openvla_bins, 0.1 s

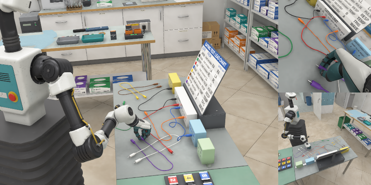R 13 233 1688, 1 87 50, 84 -28 46, 7, tips 15 36 124, 24 57 125, 6 58 125, -10 40 61, -21 40 55. Base. Camera 969, -6 -90 -44

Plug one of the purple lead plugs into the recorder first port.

128 128 128 128 128 128 0 128 128 128 128 128 128 128 128 128 128 128 128 128 128 128 128 128 128
